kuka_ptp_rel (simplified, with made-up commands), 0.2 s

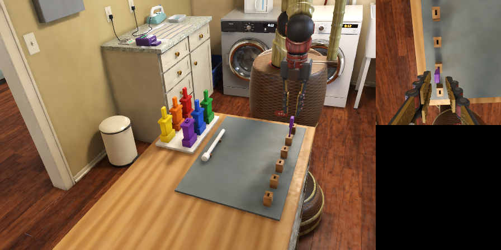R joints -7 1 34 102 0 42 12, 508 61 162, 0 0 -100, -9 -100 0, 28. Torso joints 264. Base. Camera 1490 108 708, -77 -36 -53, -36 93 -10

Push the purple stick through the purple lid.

PTP_REL {A1 -0.10, A2 1.09, A3 1.06, A4 -0.01, A5 0.00, A6 -2.13, A7 0.09}
